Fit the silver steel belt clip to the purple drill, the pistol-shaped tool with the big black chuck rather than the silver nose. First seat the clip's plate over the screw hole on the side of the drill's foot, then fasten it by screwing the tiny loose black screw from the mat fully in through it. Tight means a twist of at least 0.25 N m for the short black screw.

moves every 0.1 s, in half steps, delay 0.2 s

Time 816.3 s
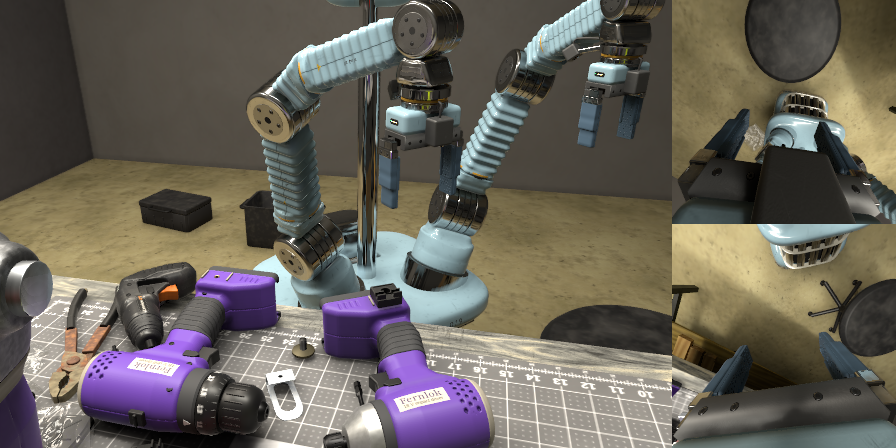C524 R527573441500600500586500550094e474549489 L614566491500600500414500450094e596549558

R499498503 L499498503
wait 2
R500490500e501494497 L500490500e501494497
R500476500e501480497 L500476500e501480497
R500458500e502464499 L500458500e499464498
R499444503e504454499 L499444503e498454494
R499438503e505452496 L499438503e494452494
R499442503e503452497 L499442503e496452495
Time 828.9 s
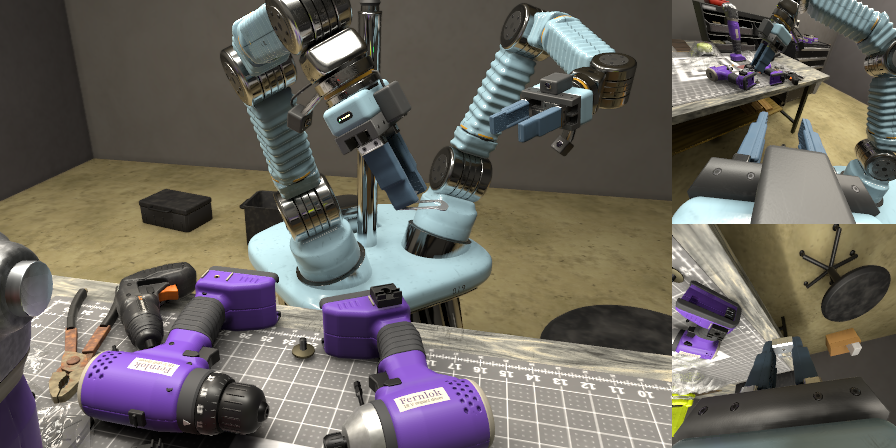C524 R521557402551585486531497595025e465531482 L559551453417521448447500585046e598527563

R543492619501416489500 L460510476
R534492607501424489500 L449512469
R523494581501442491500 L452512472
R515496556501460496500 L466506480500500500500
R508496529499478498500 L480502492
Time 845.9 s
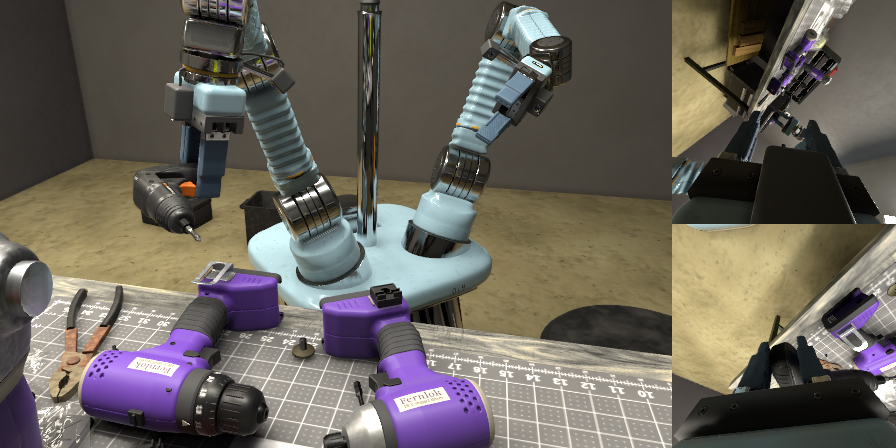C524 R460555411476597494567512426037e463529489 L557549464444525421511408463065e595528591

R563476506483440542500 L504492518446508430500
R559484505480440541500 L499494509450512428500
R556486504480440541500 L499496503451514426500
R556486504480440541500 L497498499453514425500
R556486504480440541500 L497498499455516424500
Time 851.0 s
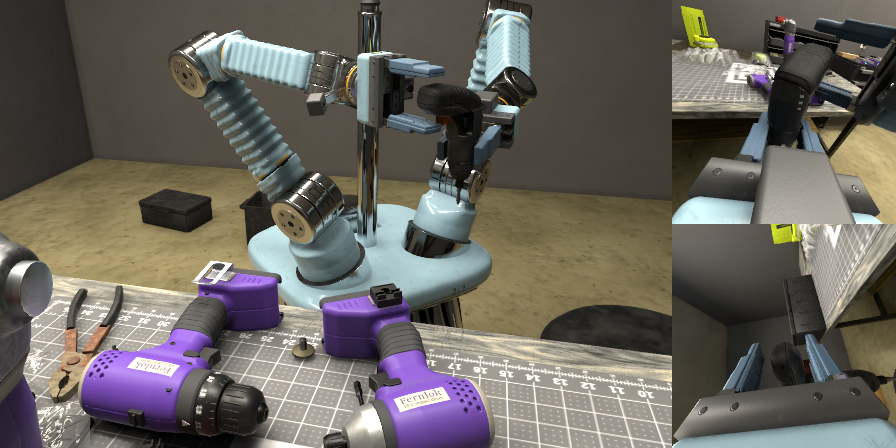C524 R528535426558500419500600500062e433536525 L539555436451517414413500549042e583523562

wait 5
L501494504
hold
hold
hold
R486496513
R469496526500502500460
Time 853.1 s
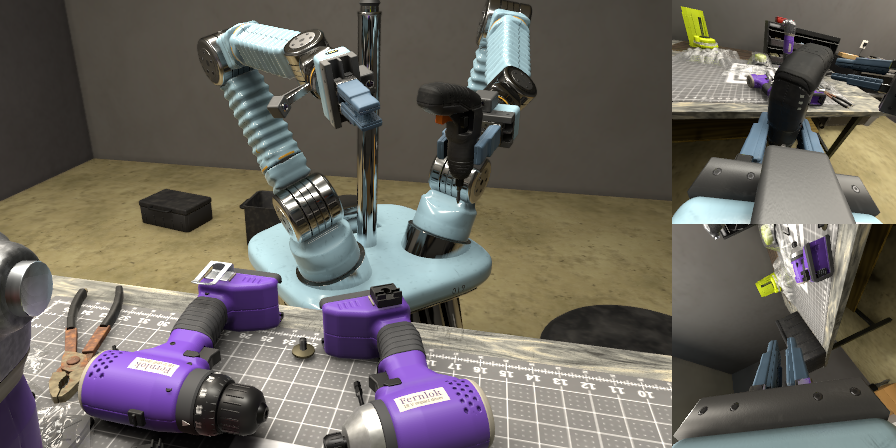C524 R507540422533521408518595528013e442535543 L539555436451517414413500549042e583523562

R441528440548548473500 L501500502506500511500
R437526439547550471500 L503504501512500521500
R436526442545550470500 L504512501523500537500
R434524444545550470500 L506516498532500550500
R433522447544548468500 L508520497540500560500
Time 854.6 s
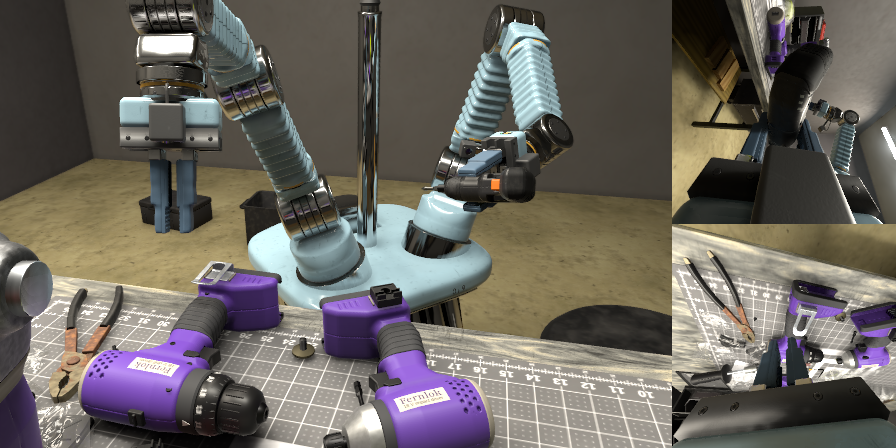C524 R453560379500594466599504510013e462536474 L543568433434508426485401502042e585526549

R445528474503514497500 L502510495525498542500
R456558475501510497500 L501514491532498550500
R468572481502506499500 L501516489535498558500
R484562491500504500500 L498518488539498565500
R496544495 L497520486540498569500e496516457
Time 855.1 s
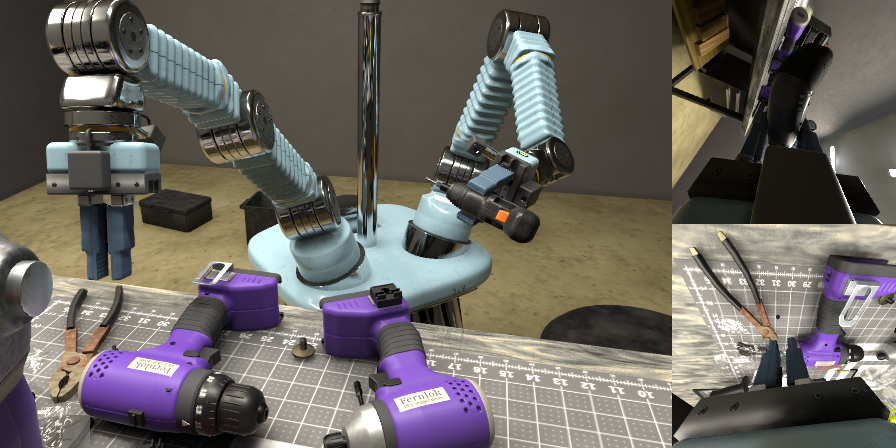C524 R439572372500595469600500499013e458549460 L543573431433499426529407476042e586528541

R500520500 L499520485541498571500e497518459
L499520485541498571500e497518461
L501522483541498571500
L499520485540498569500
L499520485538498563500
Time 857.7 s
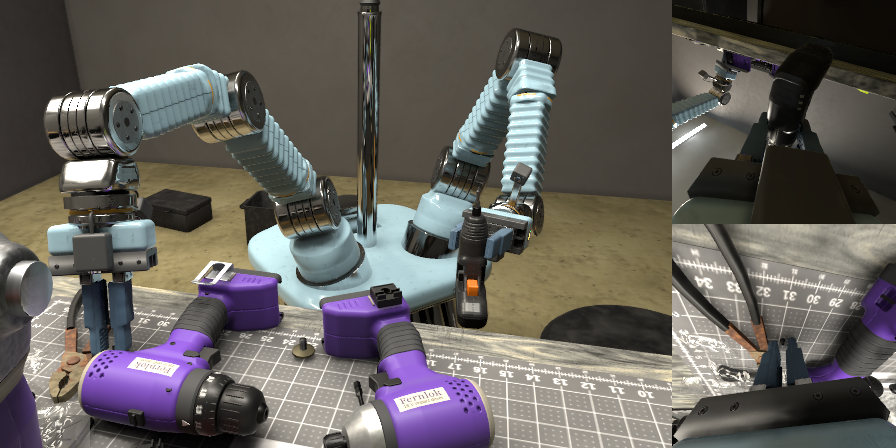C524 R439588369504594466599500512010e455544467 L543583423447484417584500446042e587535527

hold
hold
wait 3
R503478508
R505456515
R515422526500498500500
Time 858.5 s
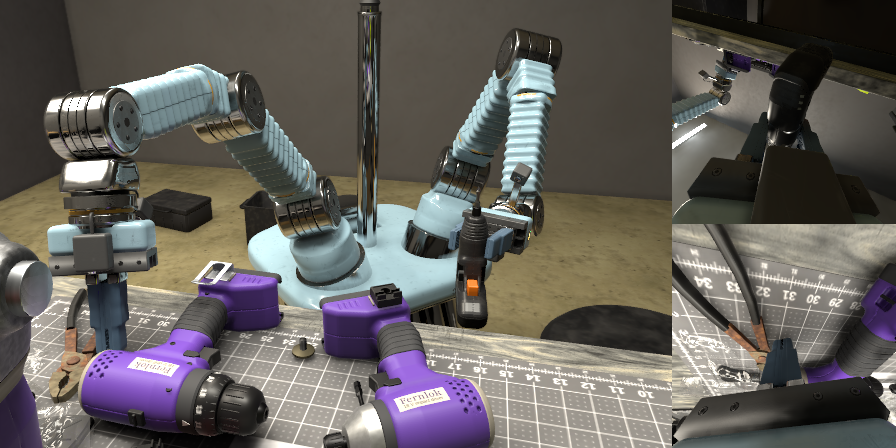C524 R439588369504594466599500512002e455544467 L543583423447484417584500446042e587535527

R531402534500496500500
R565402541500488500500
R600418544500482500500
R623436545500478500500
R629446545500476500500
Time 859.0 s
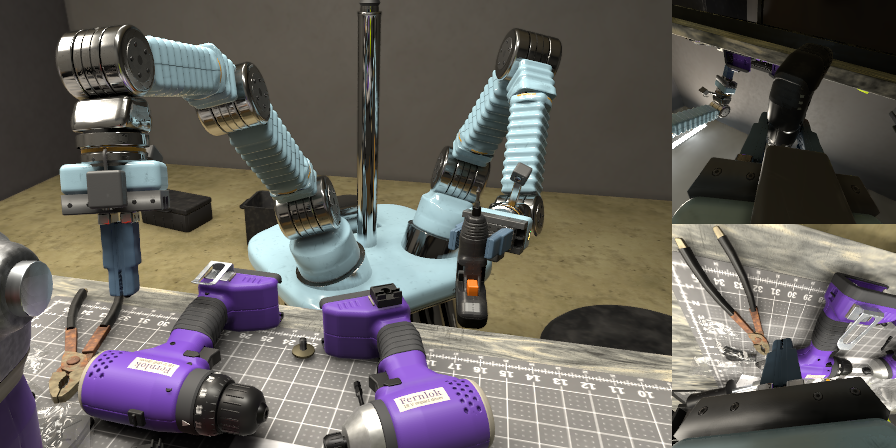C524 R447569376506594466599500517002e458539472 L543583423447484417584500446042e587535527

R631454548500474500500
R632462552499472498500
R631476557499470498500
R633486562502470499500
R632494565502470499500
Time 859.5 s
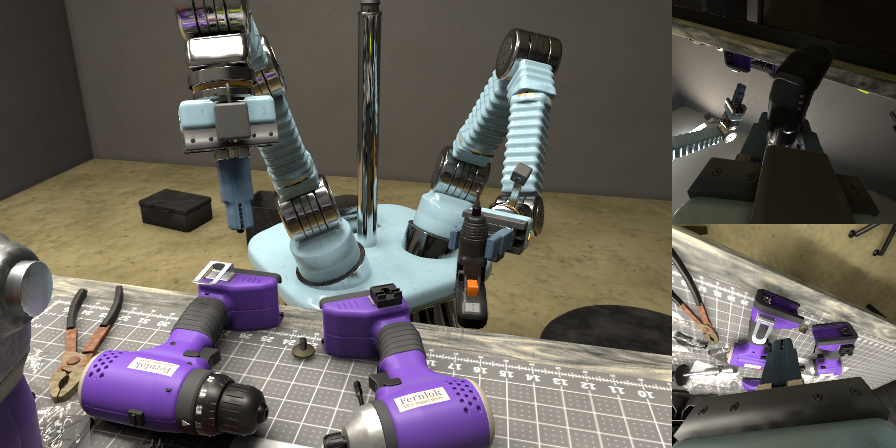C524 R475559386512594467594501535002e462533480 L543583423447484417584500446042e587535527

R631496567500468500500
R630496570499466498500
R630496572499466498500
R630494572502466499500
R629490574500464500500
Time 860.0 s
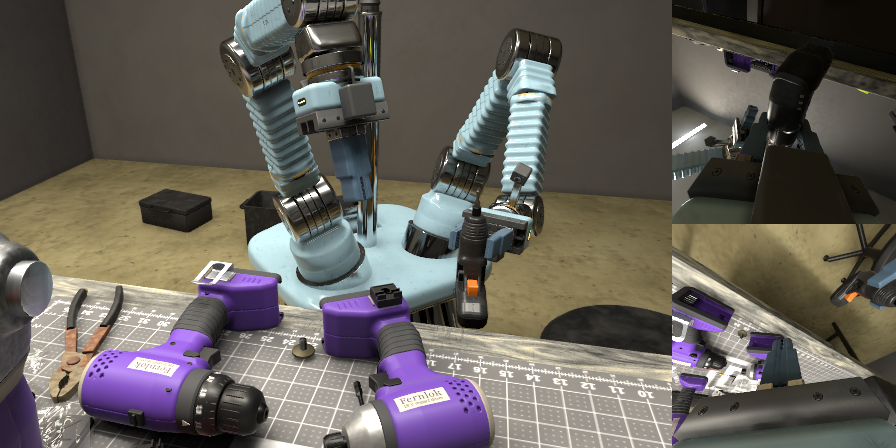C524 R510558403521594472580500560002e465528489 L543583423447484417584500446042e587535527

R623484574500464500500
R614482573499466498500
R595490561502472499500
R571500546502480499500
R538516525
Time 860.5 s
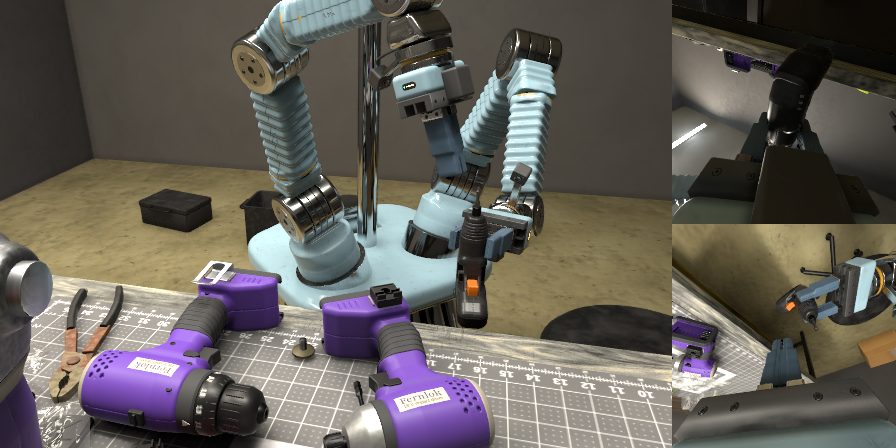C524 R537556419527594478562501579002e470528488 L543583423447484417584500446042e587535527

R515524512499496498500
R501520504
hold
hold
hold
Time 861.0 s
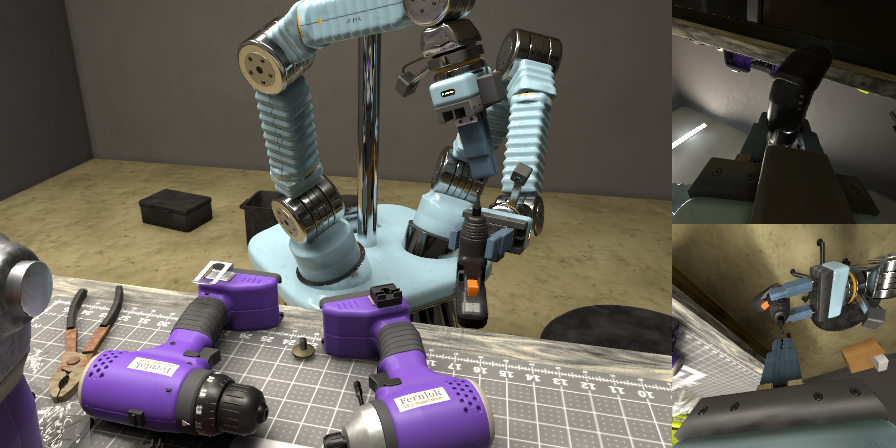C524 R546560425529594481554500584002e472528488 L543583423447484417584500446042e587535527

R499500503
R499504504
R499506504
R499504503
R499502503
R501502502
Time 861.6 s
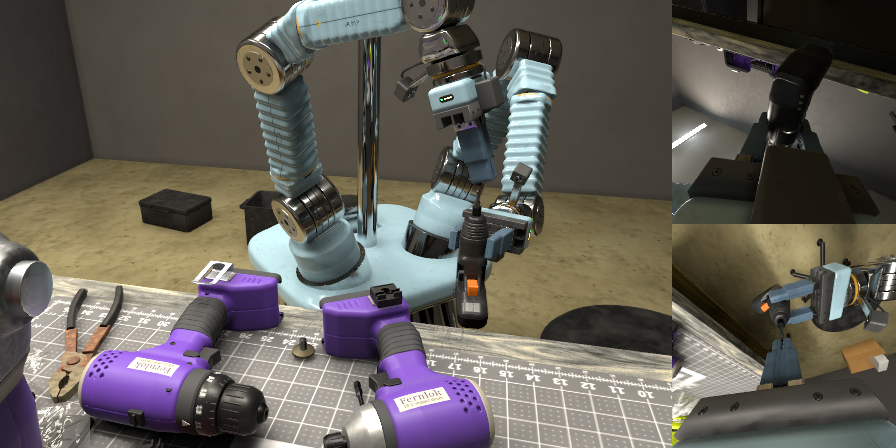C524 R546561425529594481554500584002e471528488 L543583423447484417584500446042e587535527

hold
hold
hold
R499498503500500500522
hold
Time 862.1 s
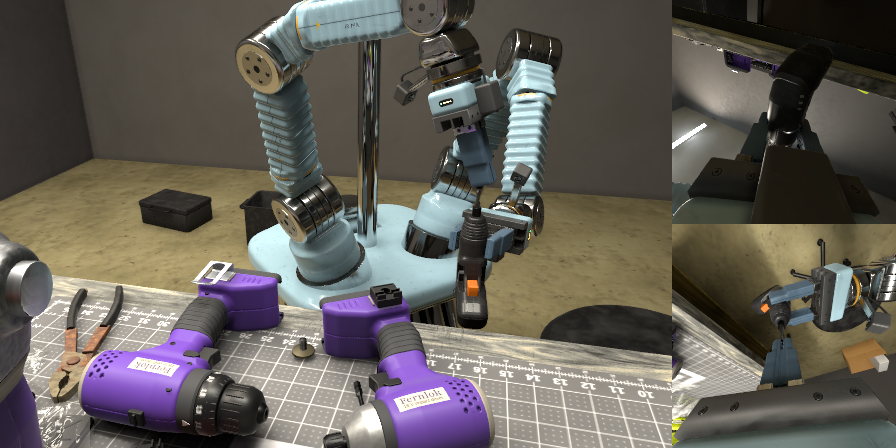C524 R546562425529594481554500584002e471528488 L543583423447484417584500446042e587535527

hold
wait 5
R501494504
R501480502
R494464500500500500516
R460462488
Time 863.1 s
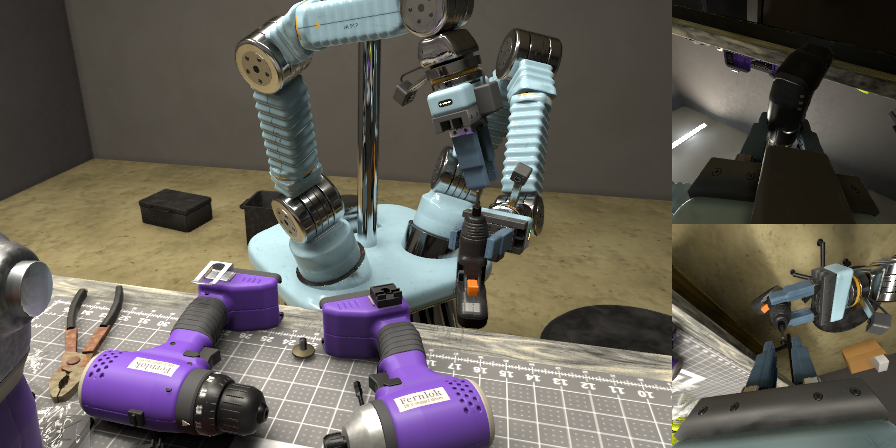C524 R546562425529594481554500584024e471528488 L543583423447484417584500446042e587535527

R421472478498502501500
R388484464492512496500
R378490457487524492500
R385492453477540487500
R395490451469554483500
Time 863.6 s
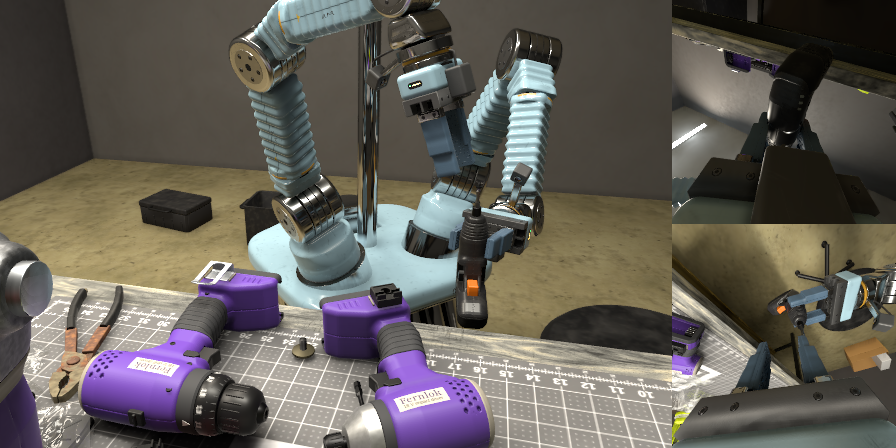C524 R533556421530593479556501583040e467527491 L543583423447484417584500446042e587535527

R402488455464560483500
R401488458463562483500
R400488460461562484500
R397486463459562486500e491498573
R396486468460562488500
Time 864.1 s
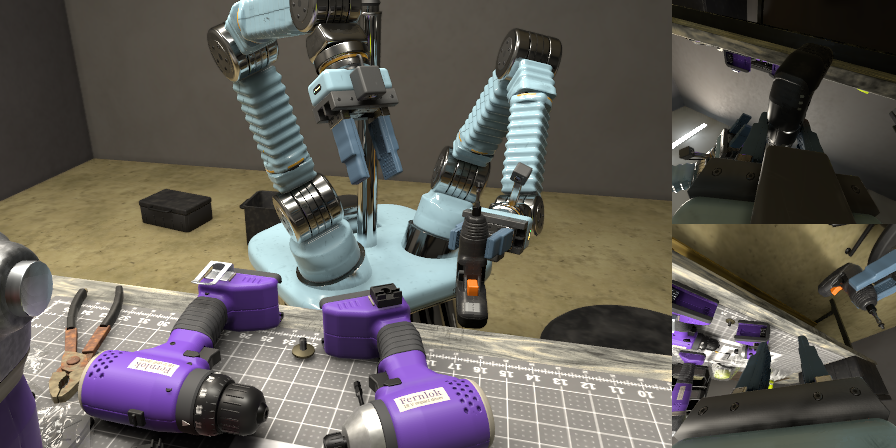C524 R507555409525580446585507551040e455526509 L543583423447484417584500446042e587535527

R393486471460564488500
R390486476458562489500
R392492475461560492500
R409516463468548494500
R435540450478532497500
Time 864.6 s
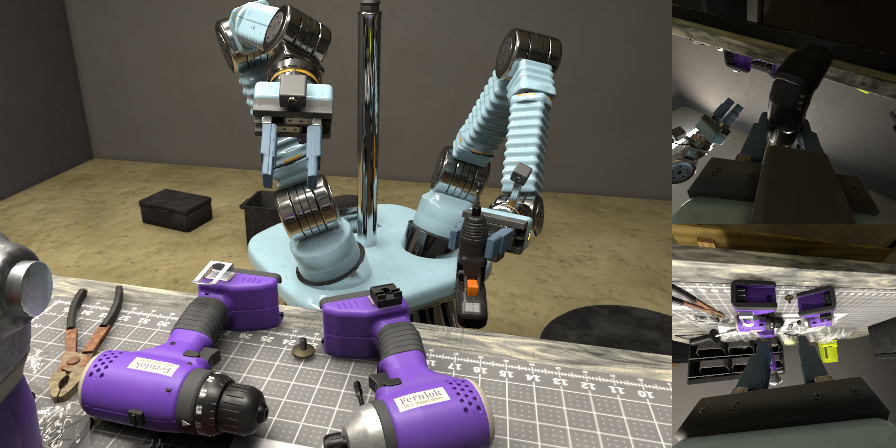C524 R481553401497556417600505499040e456525525 L543583423447484417584500446042e587535526

R460548452
R482538466
R496520482
hold
hold
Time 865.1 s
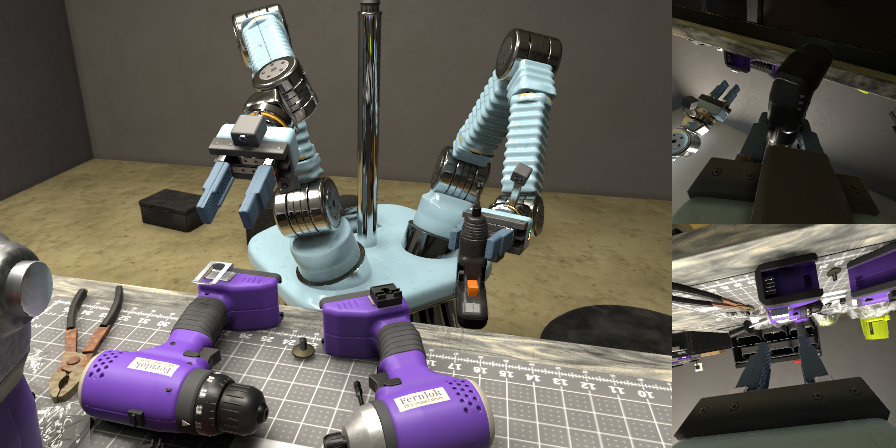C524 R466560391477543412597500475040e462523520 L543583423447484417584500446042e587535527

hold
R499506496
R496518489
R495528485
R495530485497502499500
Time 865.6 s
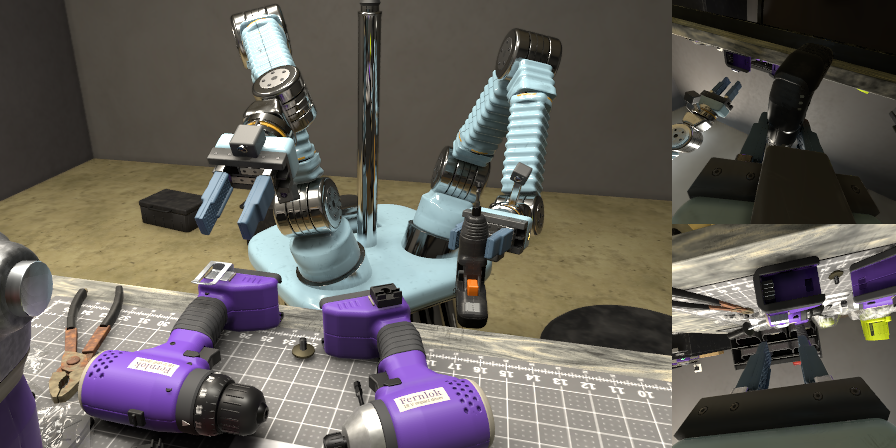C524 R466564388477543412597500475040e462523517 L543583423447484417584500446042e587535527

R496524489
R499520492
hold
R500502500
R501496502
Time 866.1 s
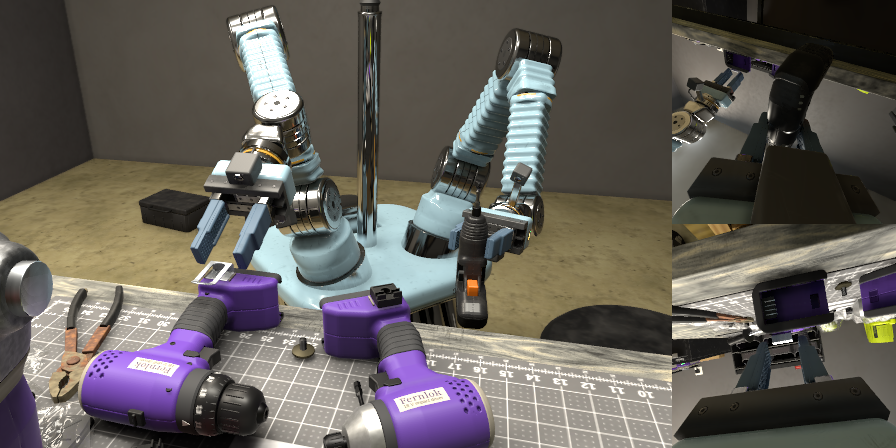C524 R465570385477542412597500474040e462524513 L543583423447484417584500446042e587535527

R501496502500500500460
hold
hold
hold
hold
hold
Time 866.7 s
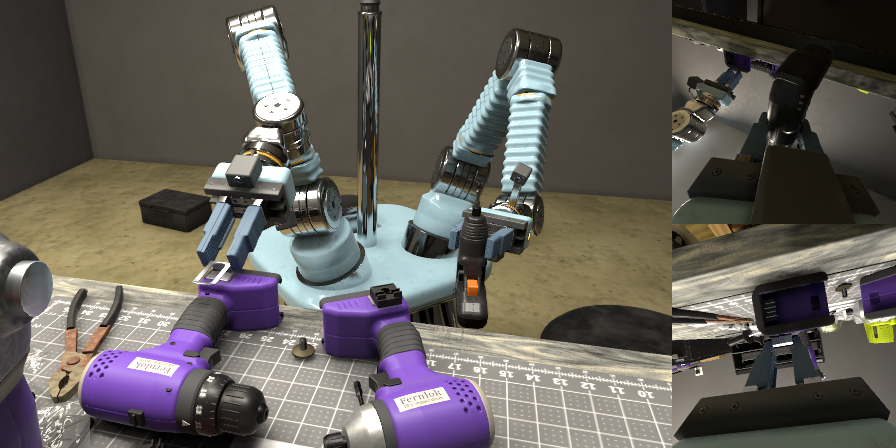C524 R465570385477542412597500474025e461524512 L543583423447484417584500446042e587535527

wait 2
R501478502
R501458504
R504438505502502495500
R509434508506508487500
R523452511515518470500
R539474516524528452500
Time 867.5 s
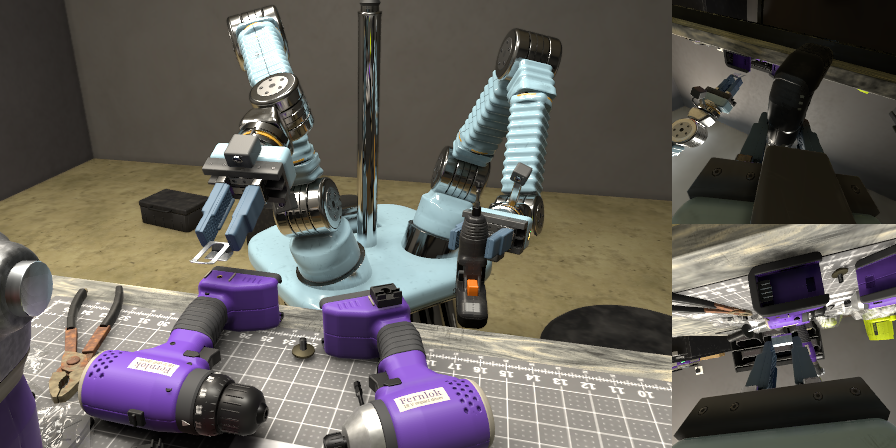C524 R465562385477543413596498473025e461524514 L543583423447484417584500446042e587535527

R551494521530536439500
R556500523534540433500
R559502524534542431500
R560500526536542431500
R560500528538542432500
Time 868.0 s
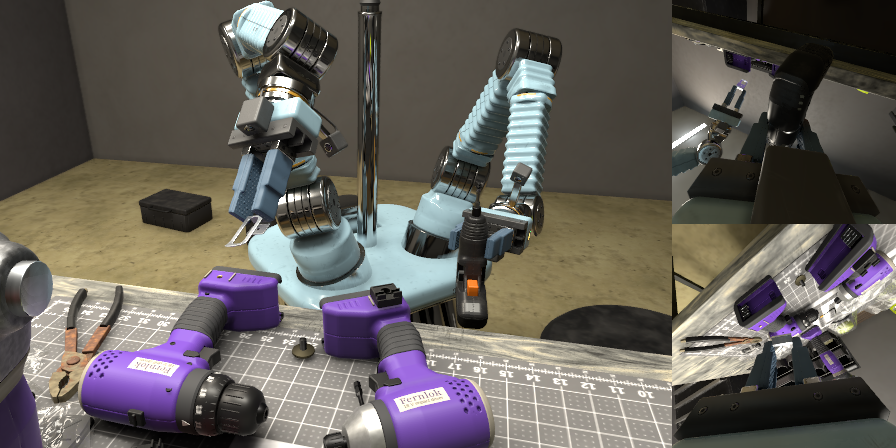C524 R476558389481571432578468446025e460525506 L543583423447484417584500446042e587535527

R560498528541542433500
R560496528541542435500
R560494528541542435500
R560492528543542435500
R560492528544542436500
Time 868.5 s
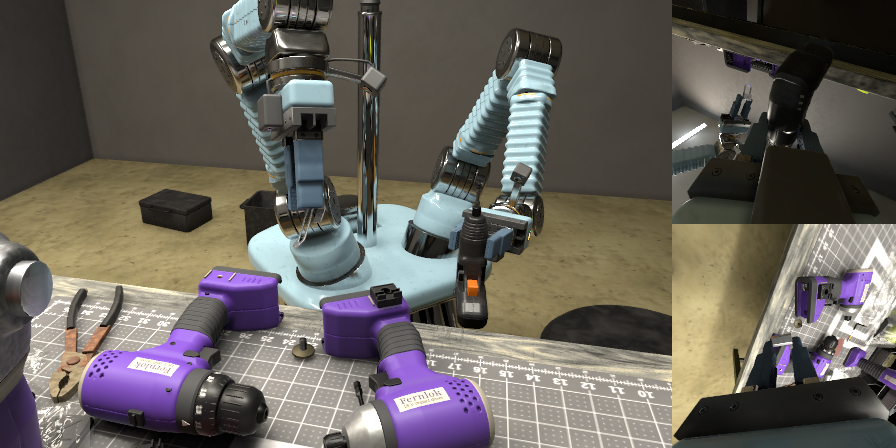C524 R490559396509592462531461413025e460529492 L543583423447484417584500446042e587535527

R560490528546544438500
R558488529547544440500
R558486527549544439500
R558486527549542439500
R560484528543538435500
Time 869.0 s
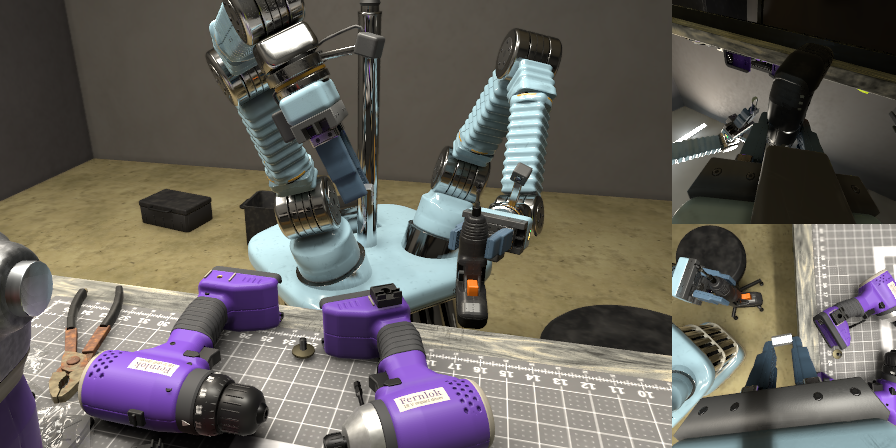C524 R505557403548587487484494401025e459532484 L543583423447484417584500446042e587535527

R563482531533532430500
R569482534508520425500
R568484538484510423500
R566488539465506421500
R563492542457504424500
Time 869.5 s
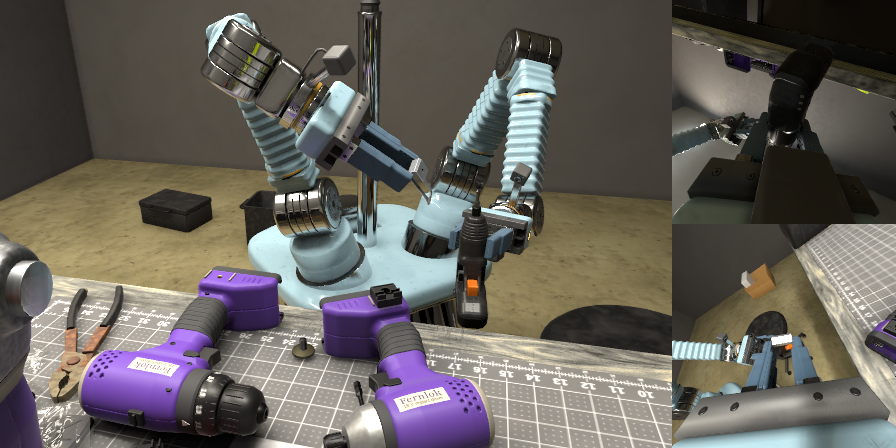C524 R521553410586550491471533410025e457529493 L543583423447484417584500446042e587535527

R564498546453502425500
R564500550452502428500
R559504548456502433500
R551508544461502441500
R537516534471500459500
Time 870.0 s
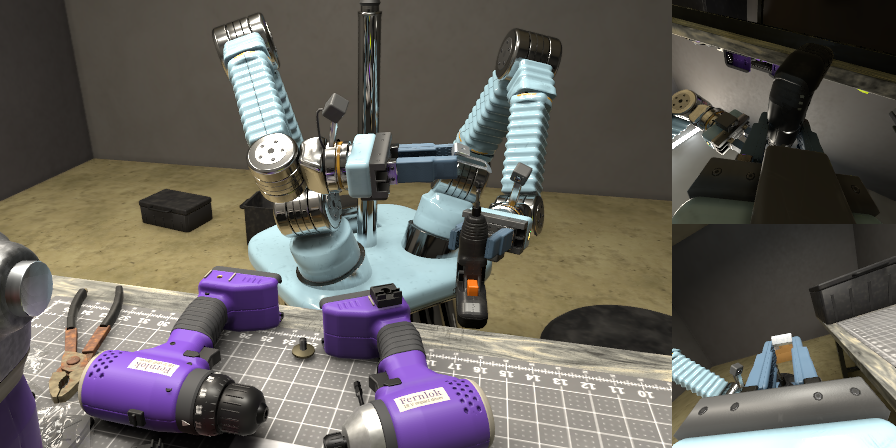C524 R537553421597485483485513402025e458526501 L543583423447484417584500446042e587535527

R523526524481500475500
R511532513490500489500e488526447
R504534507496500495500e488522460
R501522502
hold
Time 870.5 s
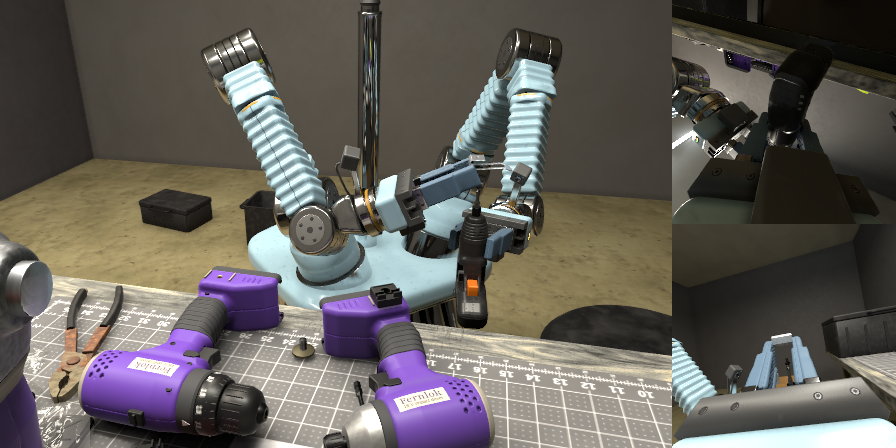C524 R543560426589457488486499401025e456533484 L543583423447484417584500446042e587535527

R501498502
hold
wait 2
R501502502
R502508499
R502514499
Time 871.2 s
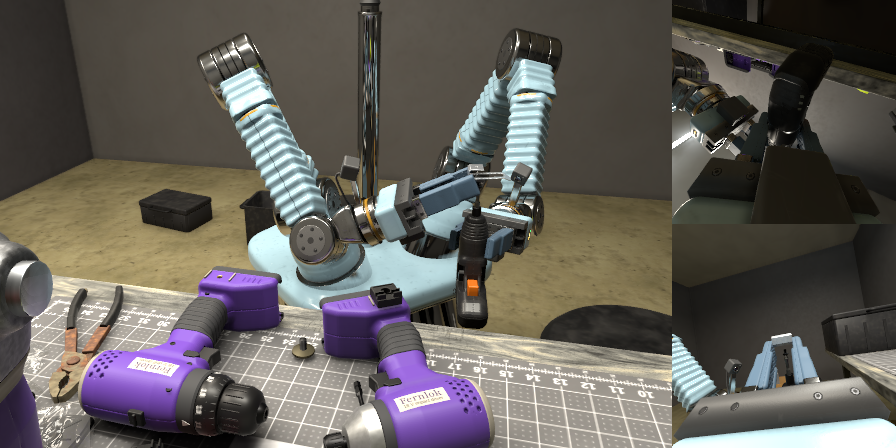C524 R543561426589457488486499401025e456534483 L543583423447484417584500446042e587535527

R503512501
R501508504
hold
R501498502
hold
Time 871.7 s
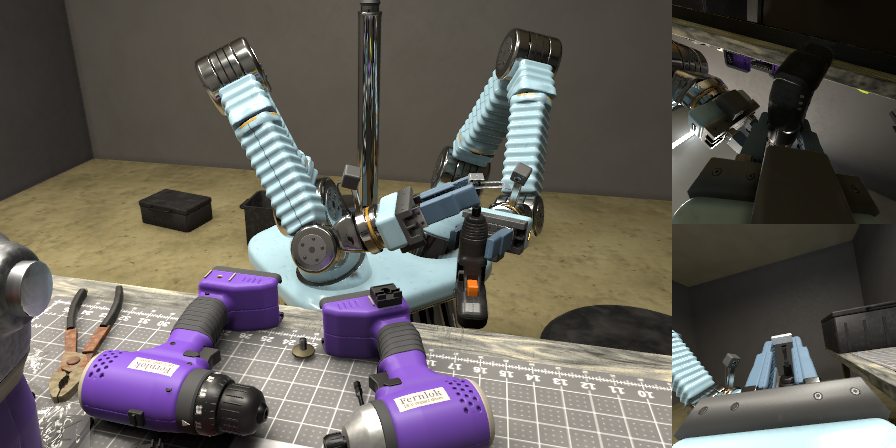C524 R543564426589457488486499401025e455535480 L543583423447484417584500446042e587535527

hold
R503498501
R505498502
R505500502
R505500502
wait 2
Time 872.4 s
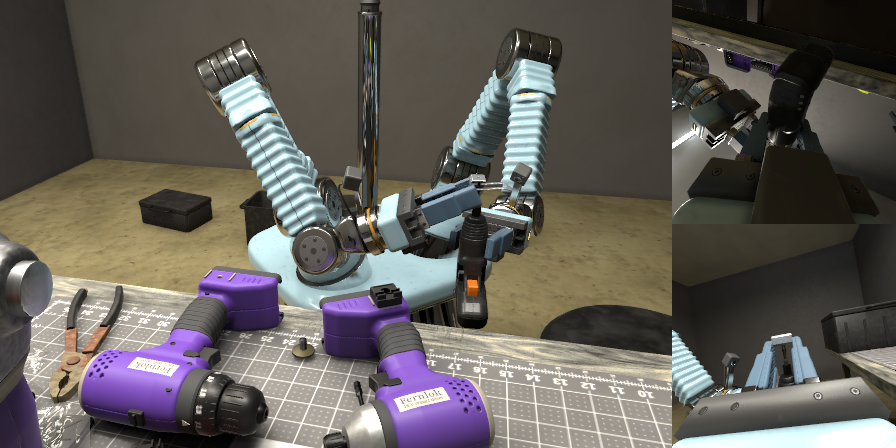C524 R544565426589457488486499401025e455535480 L543583423447484417584500446042e587535527

hold
hold
R499500504
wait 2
R501496502
hold
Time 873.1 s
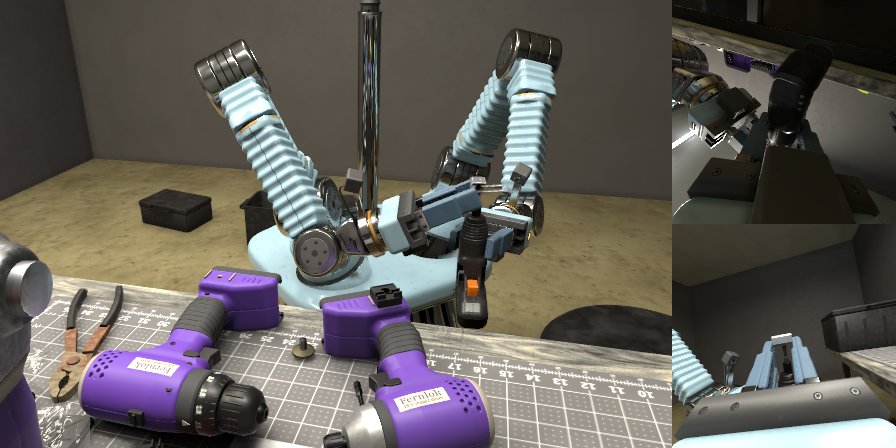C524 R544566426589457488486499401025e455536479 L543583423447484417584500446042e587535527

hold
hold
R501498502
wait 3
R501498502
R501502502
R501504502
R501504502
hold
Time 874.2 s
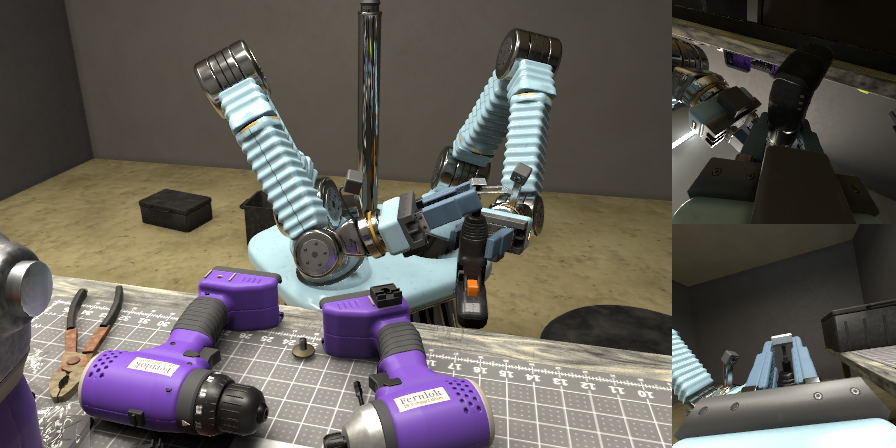C524 R544566426589457488486499401025e455536478 L543583423447484417584500446042e587535527

hold
R501498504
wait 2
R501496502
hold
R501498502501500504500 L499496503501500504500
R501500502504500507500 L496498506505500509500
R501502502509500514500 L492502507510500516500
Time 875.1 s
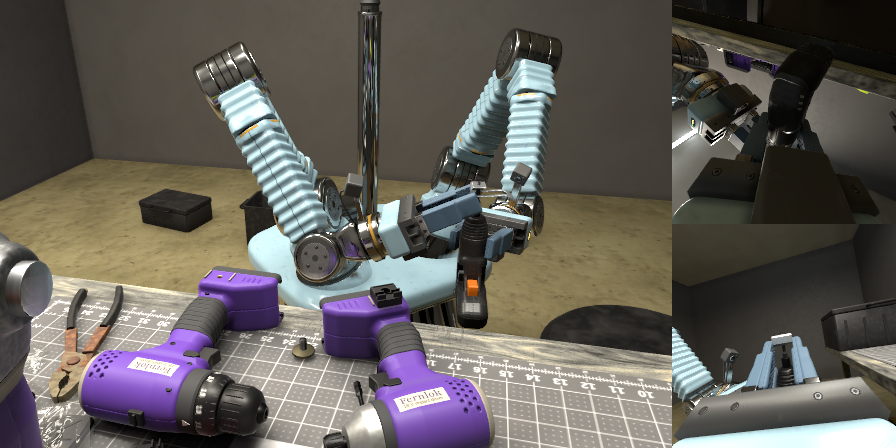C524 R544567426589457488486499401025e455536478 L543583423447484417584500446042e587535527

R499506503513500521500 L488504508512500521500
R498510501519500531500 L480506511519500530500
R498514501524500538500 L477508514523500537500
R500514500527500542500 L475506515527500542500
R500514500527500543500 L477504514525500542500
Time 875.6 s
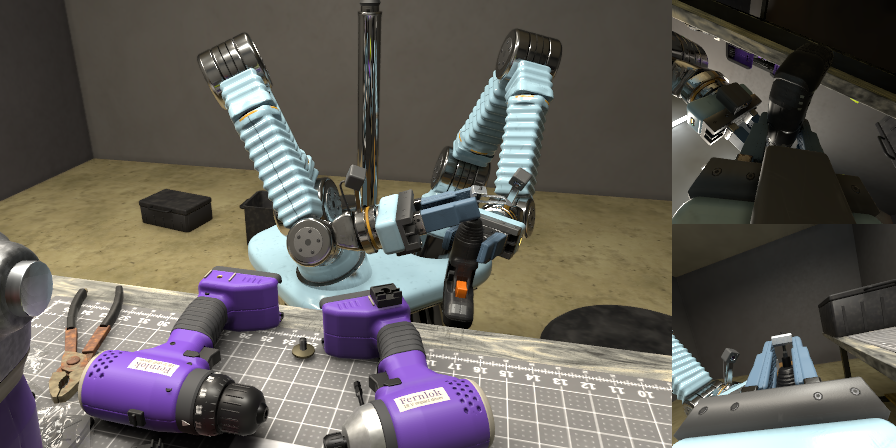C524 R544570426595474485486508401025e456531488 L540585425450484415582521447042e586535526

R499512498527500543500 L477500512527500542500
R498512501527500542500 L479496512527500542500
R500512500527500542500 L480494511527500542500
R500512500527500542500 L482494510525500542500
R499510498527502543500 L484490510525500542500
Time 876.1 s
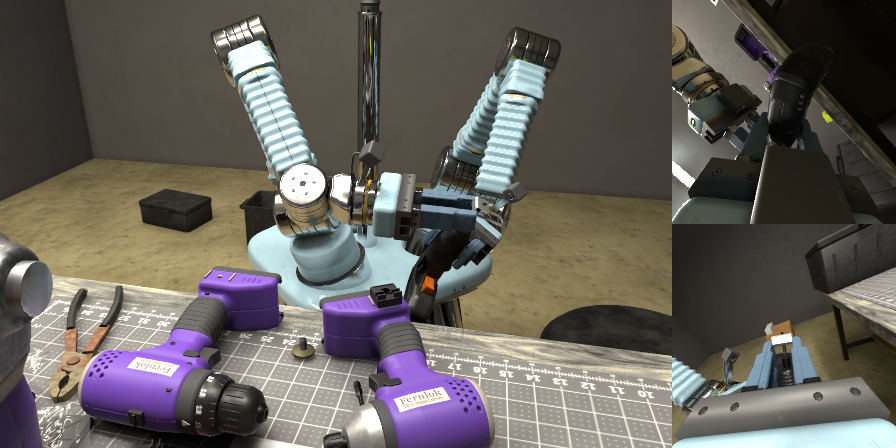C524 R544573425598509483482523404025e458527498 L534587427454487412570555455042e586535527

R499510498527502542500 L484490510527500542500e489490512
R500508500524500538500 L488492508525502536500e443476524
R500508500522500533500 L489492506521500531500e395468532
R500506500521500531500 L492486503519500531500e372470539
R502508499522500535500 L492480503520498535500e385480541
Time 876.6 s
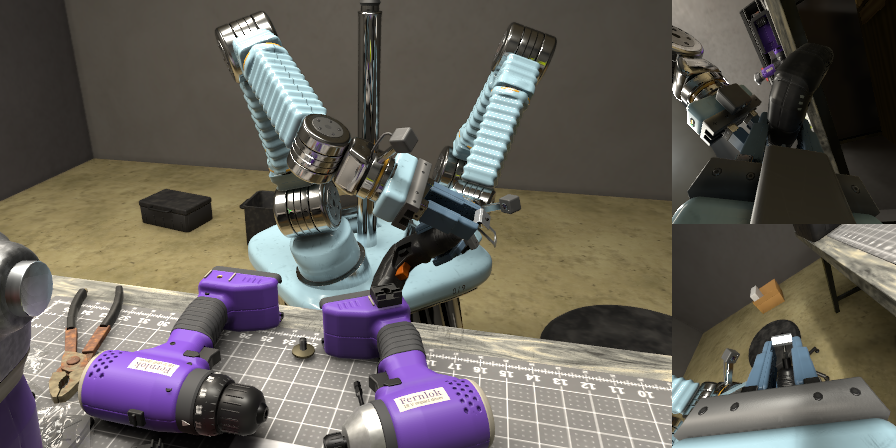C524 R544577424589545489471535411025e459526501 L531586429458491410546584471042e583533530

R501510497524500538500 L496478501524498538500e420488538
R503510497527500542500 L496480501525498542500e462490530
R501510497527502542500 L500480500527500542500e498492520
R502510495527502542500 L501482497527500542500
R502508495525502542500 L503480497526500540500
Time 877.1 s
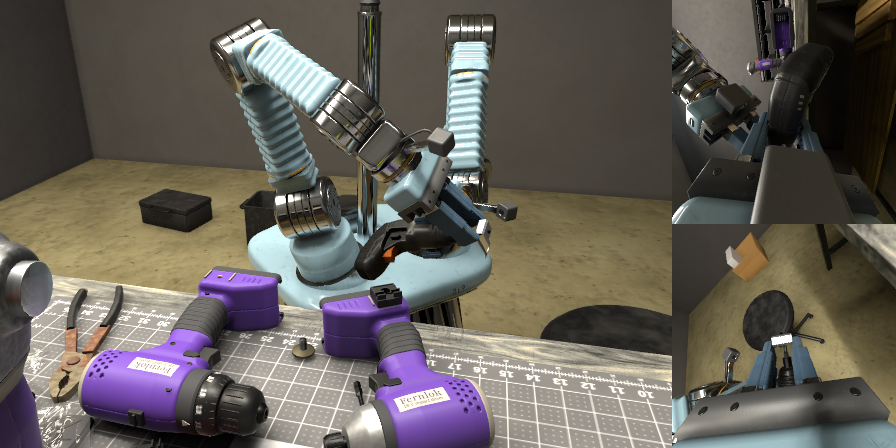C524 R544579424571570501460541418025e460529491 L529583429460496408519598488042e561528538

R502508495523500537500 L505482496523500537500
R501506497518500528500 L506484498516500528500
R502502499511500520500 L504488499511500520500
R501500502506500513500 L503490501506500513500
hold
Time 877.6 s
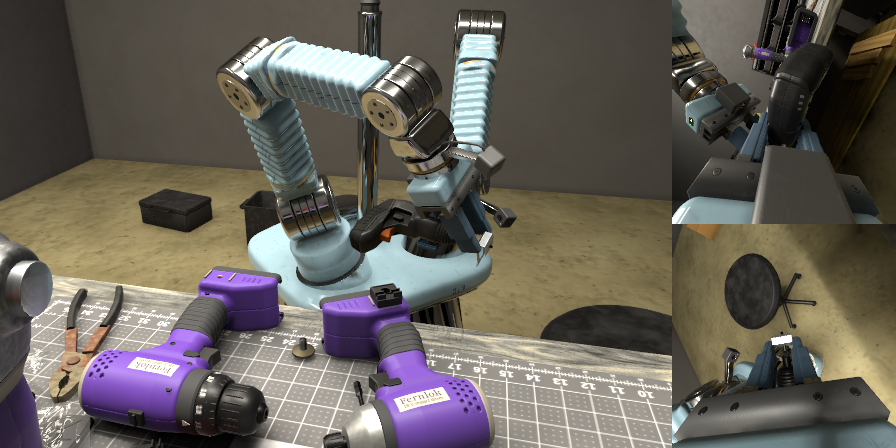C524 R545582422545588517446542427025e467536473 L529580428460503408486599509042e567526541

hold
L501496502
hold
hold
R508498497 L494494506e491500503
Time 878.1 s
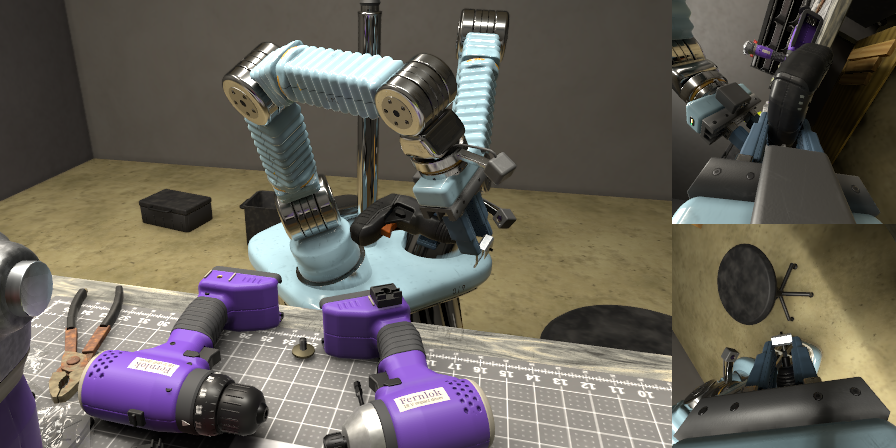C524 R545582422542589519444541428025e468536472 L530579428460503408483598511042e567526542

R518500492 L485492511e480498511
R517498482497498503500 L477490520e467496520
R506490473490496508500 L479488526e457494527
R478476461479488518500 L500482536496500495500e470490536
R449462450467480528500 L529478543489500485500e504488543
